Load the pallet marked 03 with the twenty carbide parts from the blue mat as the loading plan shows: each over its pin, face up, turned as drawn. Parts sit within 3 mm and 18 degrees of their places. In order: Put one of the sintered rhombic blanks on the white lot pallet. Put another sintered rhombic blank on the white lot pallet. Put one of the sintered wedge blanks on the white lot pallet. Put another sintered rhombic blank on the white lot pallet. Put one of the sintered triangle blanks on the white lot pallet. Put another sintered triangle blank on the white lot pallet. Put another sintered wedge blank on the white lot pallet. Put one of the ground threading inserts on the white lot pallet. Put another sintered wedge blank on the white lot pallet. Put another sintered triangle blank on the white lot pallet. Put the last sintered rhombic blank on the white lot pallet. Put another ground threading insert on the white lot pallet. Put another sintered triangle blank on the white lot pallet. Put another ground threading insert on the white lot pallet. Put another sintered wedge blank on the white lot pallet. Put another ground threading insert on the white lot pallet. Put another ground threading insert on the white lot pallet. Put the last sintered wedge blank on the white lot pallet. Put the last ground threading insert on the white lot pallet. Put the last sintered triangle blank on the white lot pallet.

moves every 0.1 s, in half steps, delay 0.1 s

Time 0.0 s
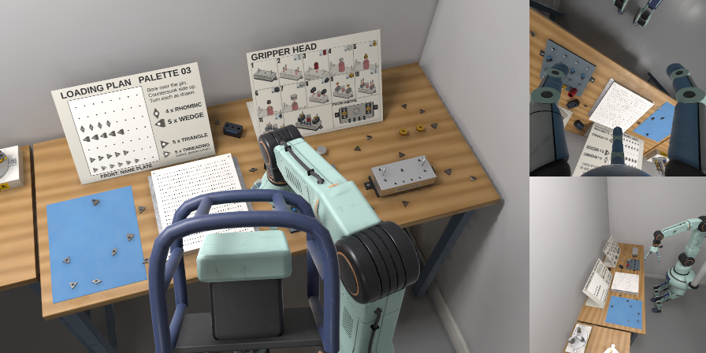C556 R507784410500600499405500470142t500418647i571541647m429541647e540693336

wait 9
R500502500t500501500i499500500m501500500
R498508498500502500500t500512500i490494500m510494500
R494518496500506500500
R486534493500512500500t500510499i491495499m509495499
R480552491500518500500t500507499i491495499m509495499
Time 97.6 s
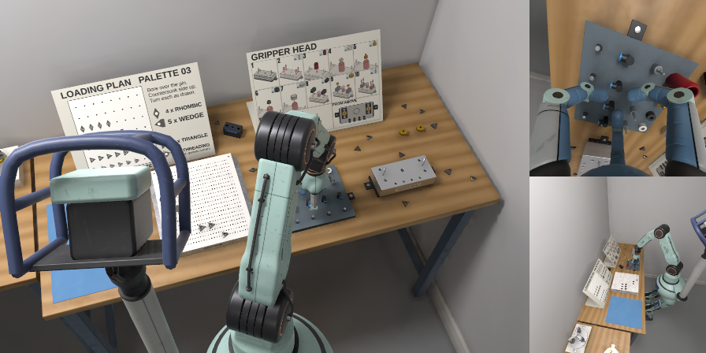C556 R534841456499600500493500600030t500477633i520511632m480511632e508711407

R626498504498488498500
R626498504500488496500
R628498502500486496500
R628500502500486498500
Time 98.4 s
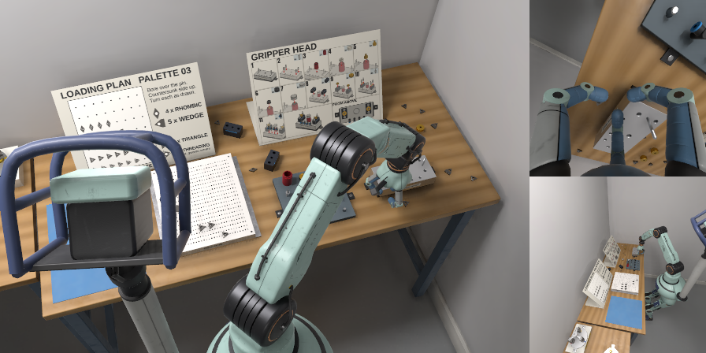C556 R589842458499600499474500596030t500477633i520511632m480511632e537725411

R568542501
R532542502502498498500
R510530502
R502518502
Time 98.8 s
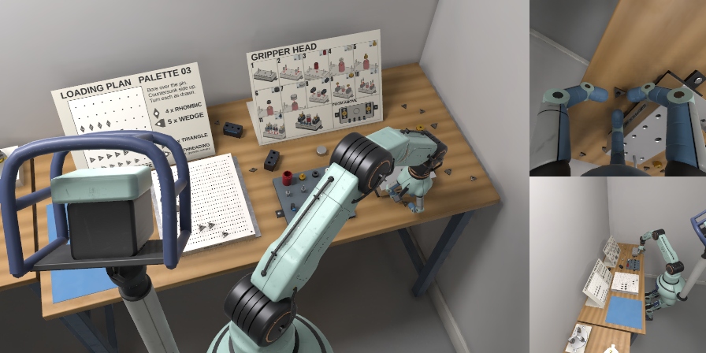C556 R602850458499600500470500595030t500477633i520511632m480511632e548737413

R498510502
R498506500
R500502500
hold
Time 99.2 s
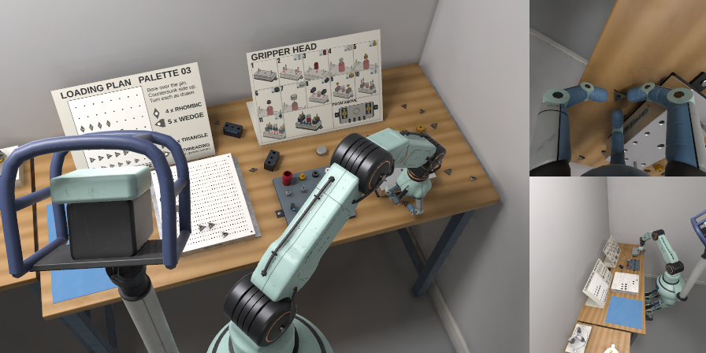C556 R602852458500600500470500595030t500477633i520511632m480511632e549738413

hold
R500490502
R500482502
R502490502
R502504502
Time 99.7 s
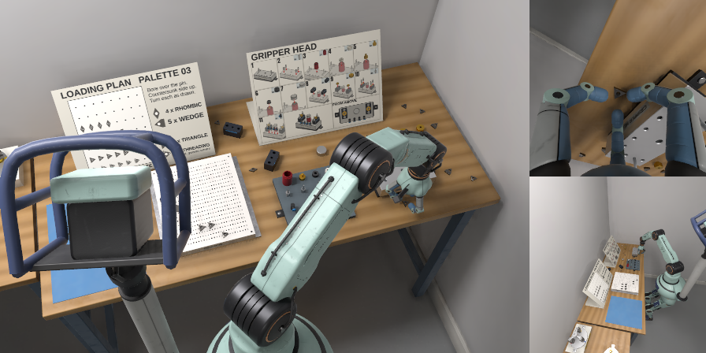C556 R602850459500600500470500595030t500477633i520511632m480511632e548737413

R502510502
hold
R500502500
hold
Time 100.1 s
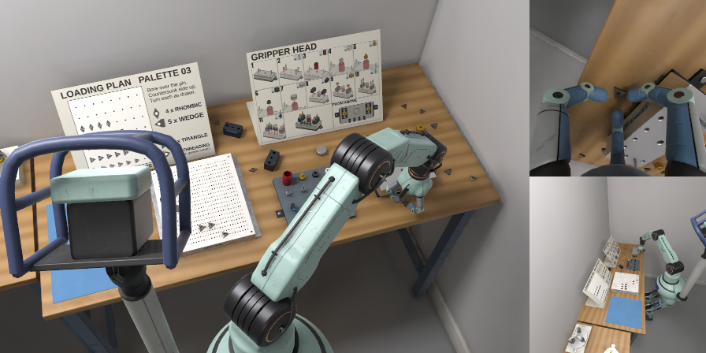C556 R602851459500600500470500595030t500477633i520511632m480511632e549738413

hold
R498510500
R498520502
R500524502
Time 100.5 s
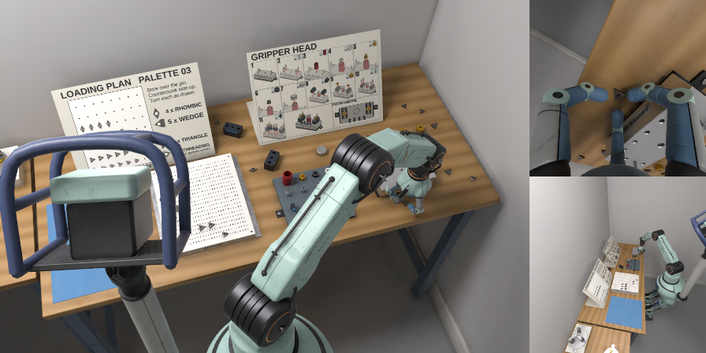C556 R602853459500600500470500595030t500477633i520511632m480511632e549739414

R500522502
hold
R498506502498498500500m501503501
hold
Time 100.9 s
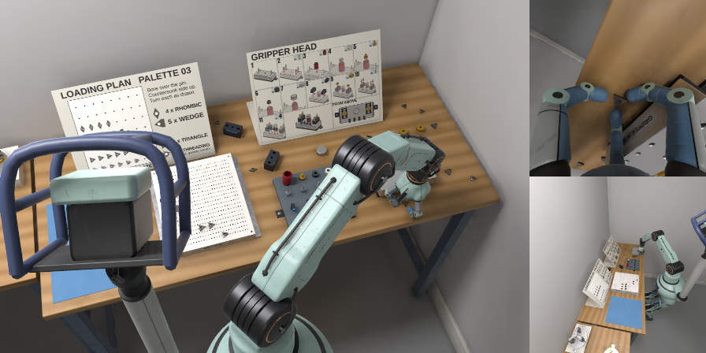C556 R602856459500600501470499596030t500477633i520511632m479509633e550741414

Rm501504501
Rt500505500i496498500m506500500
R498504504
R498506504i496498500m505499500
Rt500503500i496498500m505499500
Rt500503500i496498500m505499500
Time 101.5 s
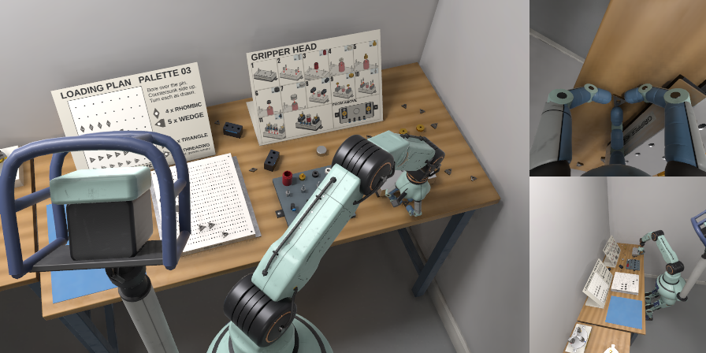C556 R602856459500600501470499596021t500482632i517509632m484508632e550741414

Ri496498500m505499500
Rt500503501i496498501m504499501
Rt500503501i496498501m504499501
Rt500504501i496498501m504498501
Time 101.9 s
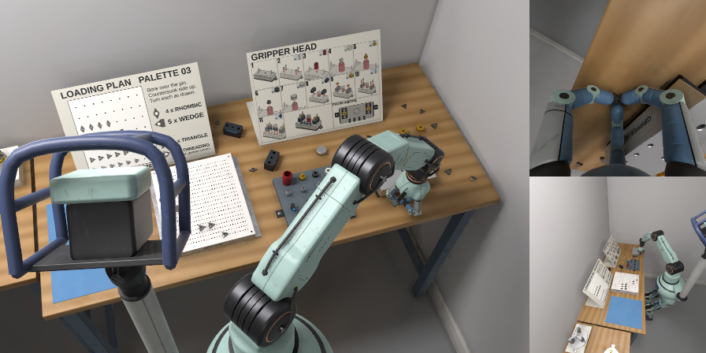C556 R602856459500600500470500595011t500485632i512506632m489505632e550741415

Rt500500499i499500499m502500499
Rt500502497i496498496m504498496
hold
Rt500502499i497498498
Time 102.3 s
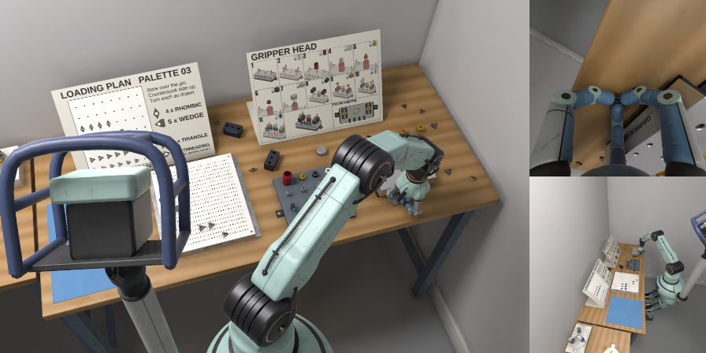C556 R602856459500600500470500595009t500486632i511506632m491505632e550741415

Rm503499499
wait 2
R500500500
R500498500
R500498500
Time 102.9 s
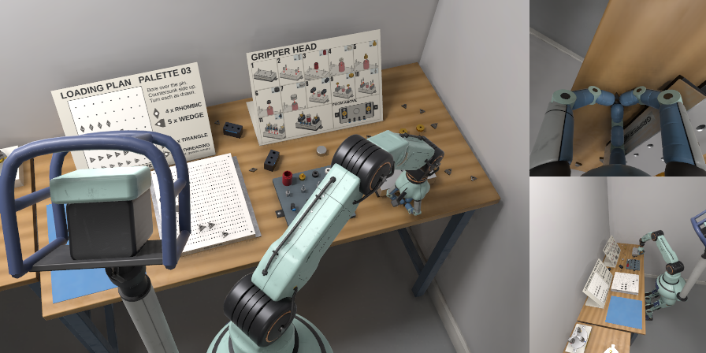C556 R602856459500600500470500595008t500486631i511506631m491505632e550741415

R500496500
R500488500m503499498
R498478500t500503499i496498498m504498497
R488464497t500504498i495497497m505497496
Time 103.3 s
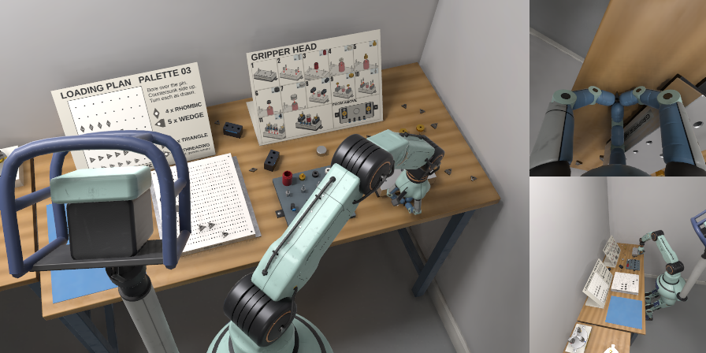C556 R602855459500600500470500595007t500487632i510505631m491505632e549740414

R474452495500498500500
R438450491500494500500
R403456485500490500500
R383470482498488500500
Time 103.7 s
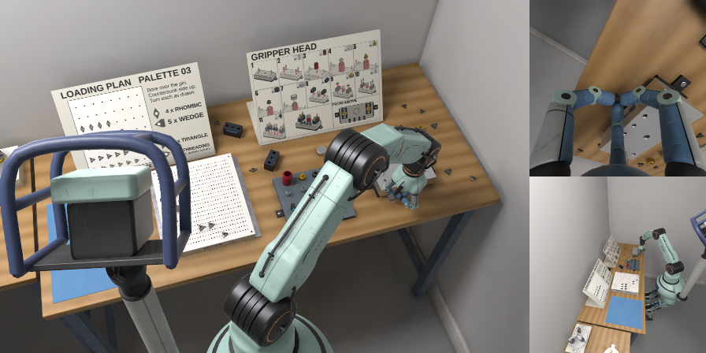C556 R592844458500600500467500594007t500487632i510505632m491505632e539727411

R377486482498490502500
R375496482500490502500
R375500480500488502500
R375500480498488502500
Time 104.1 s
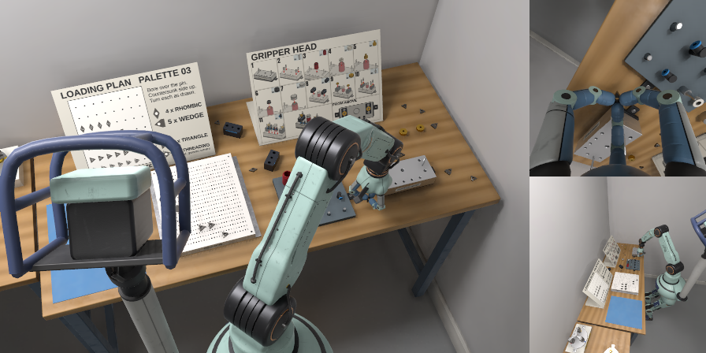C556 R569841454501600500460500592007t500487632i510505632m491505632e527717408

R375500480498488502500
R377500482500490502500
R377500482500490502500
R375500480500488502500
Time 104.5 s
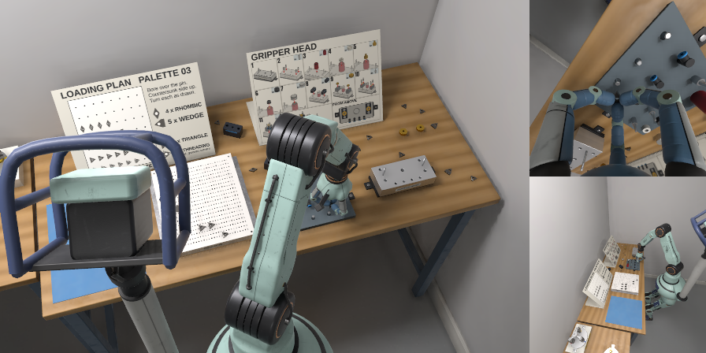C556 R541842449501600500452500588007t500487632i510505632m491505632e513710405

R377500482500488502500
R375500482500490502500
R375500480500490502500
R375500480500488502500
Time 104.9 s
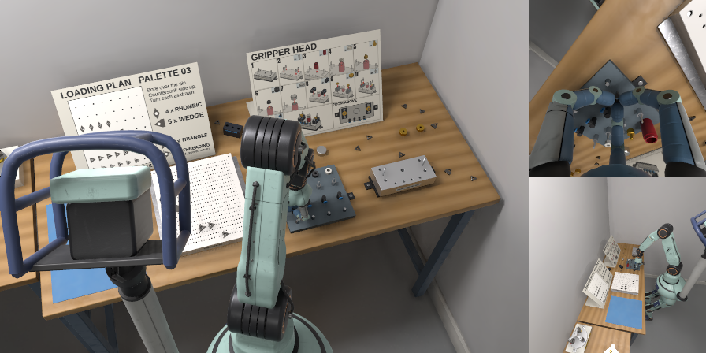C556 R511842444501600500444500583007t500487632i510505632m491505632e497705399

R375500482500488502500
R375500482498488504500
R373500482498488504500
R373500482500490502500
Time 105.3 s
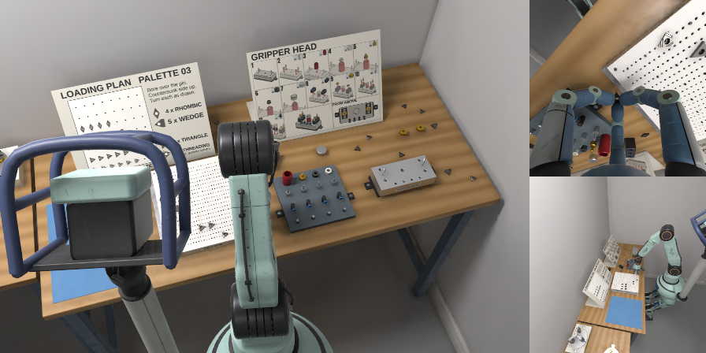C556 R487841439501600500438501578007t500487632i510505632m491505632e489703397

R373502482500490502500m505496497
R375504480500488504500
R381506482500488504500
R406510488500492502500
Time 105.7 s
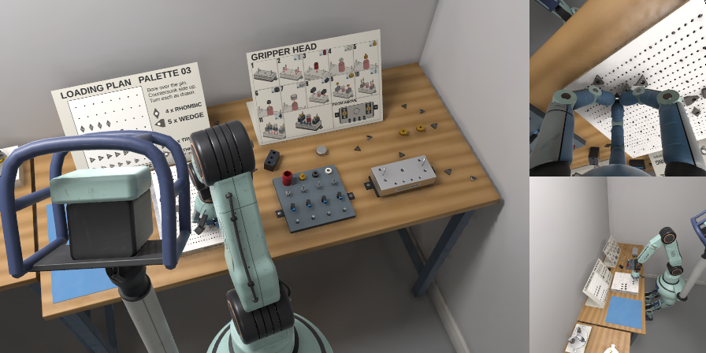C556 R457842434501600500431500572007t500487632i510505632m491504632e475705395

R434516491498496502500
R466516496
R490514500500498502500
R500510500
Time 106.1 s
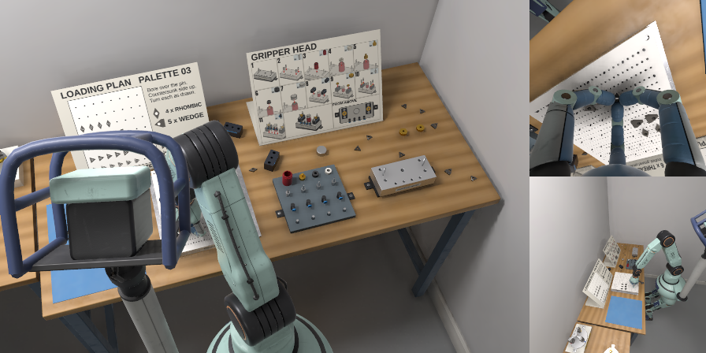C556 R445845432501600500429501570007t500487632i510505632m491504632e470707397

R500508500
hold
hold
hold
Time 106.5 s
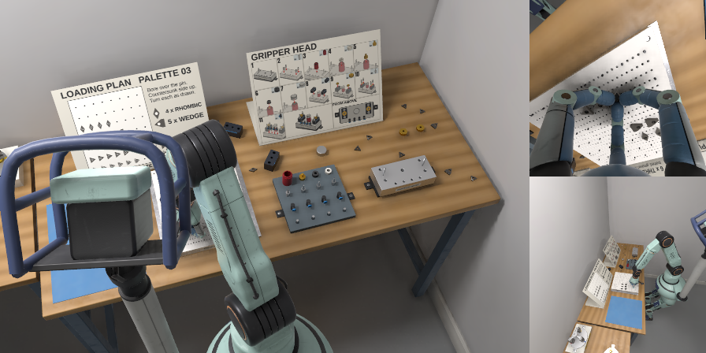C556 R445846432500600500428500570007t500487632i510505632m491504632e470708398

R500504502
R502508504
R502510504
R500510502
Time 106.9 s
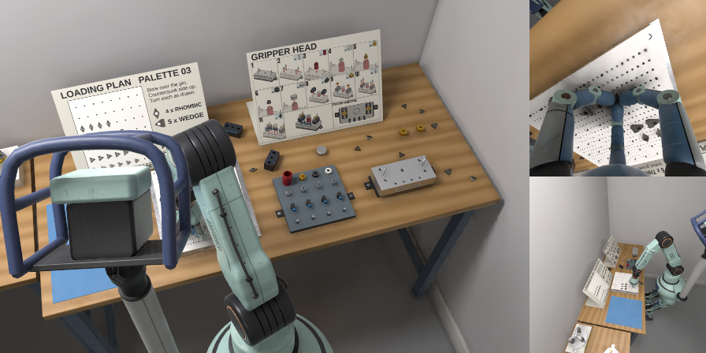C556 R445848433500600500428500570007t500487632i510505632m491504632e469709399

R500508500
R500506500
hold
hold
R500500500
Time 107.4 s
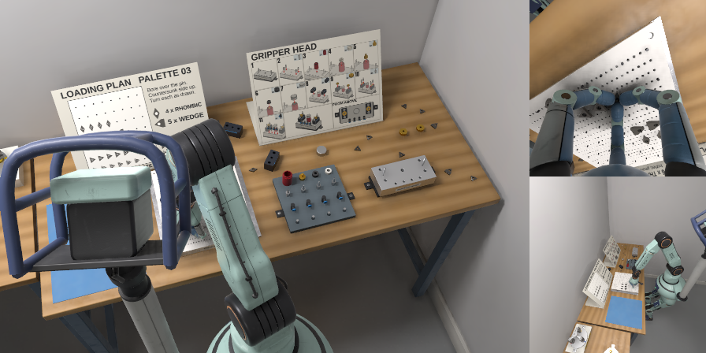C556 R445848433500600500428500570007t500487632i510505632m491504632e469709400

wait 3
Rt500503498i497498498m503497497
R500502500t500501500i499500500m501499500
Rt500498500i502501500m498501500
Rt500496500i504502500m496502500
Rt500491500i507504500m490506500
Rt500493500i507504500m490506500
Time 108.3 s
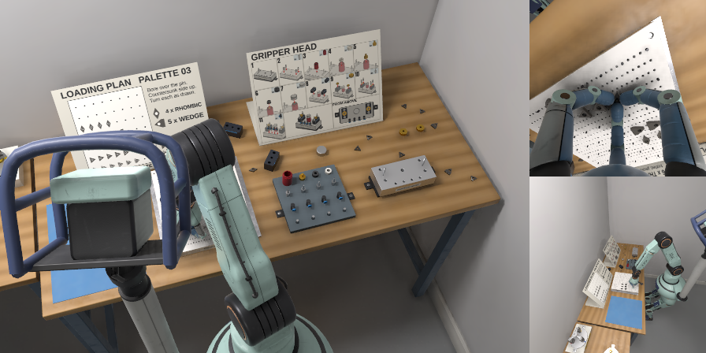C556 R445849433500600500428500570010t500485632i512506632m490505632e469709400

Ri505504501m493504501
Rt500499501
hold
Rm500501500
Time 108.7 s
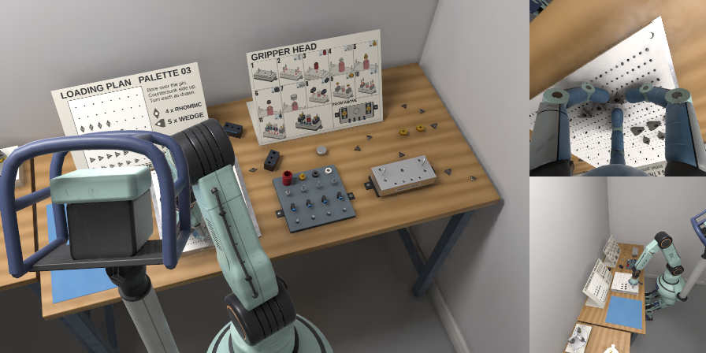C556 R445849433500600500428500570028t500478633i518511633m481511633e469709400

hold
R500498498
R500494500
R500486500
R490478506500492500500
R467474516500476500500
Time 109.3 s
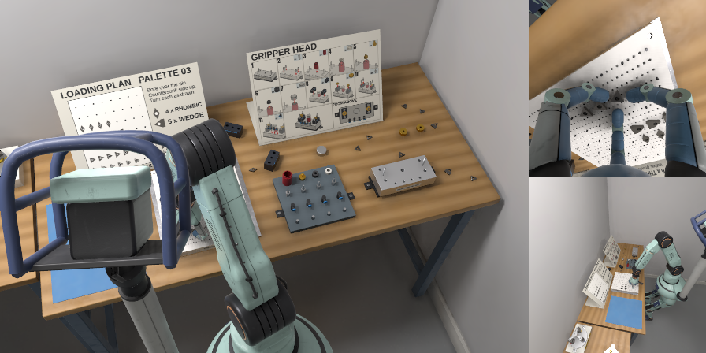C556 R445847433500600500428500569028t500478633i519511633m481511633e469708398

R443478529500458500500
R420486544500440500500
R416492546500436500500
R436496533500452500500
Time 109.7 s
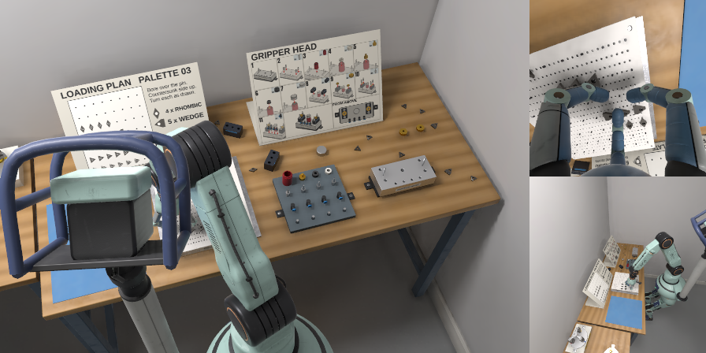C556 R434842439500600500411500545028t500478633i519511633m481511633e466710399

R465498518500472500500
R486498507
R496500502500496502500
hold
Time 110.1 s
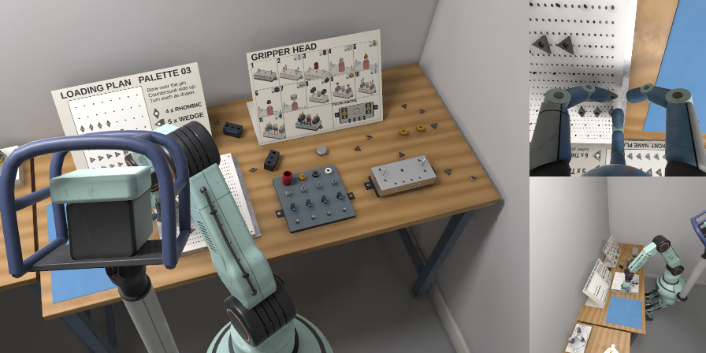C556 R424842444501600499402501522028t500478633i519511633m481511633e461714402

hold
hold
B501497500
B502493500
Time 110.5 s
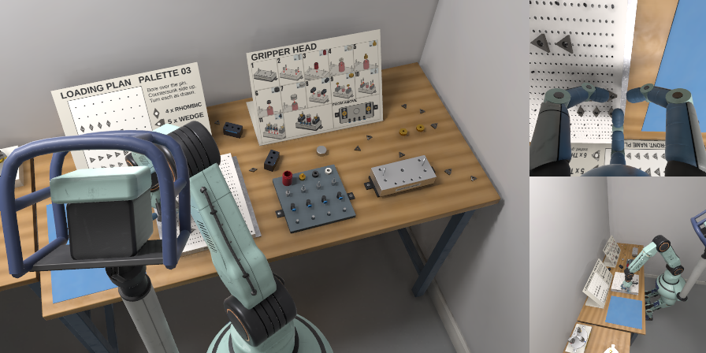C556 R424842444500600499402500521028t500478633i519511633m481511633e461714402

B504489500
B505484500
R502500502 B506480500
B507477500
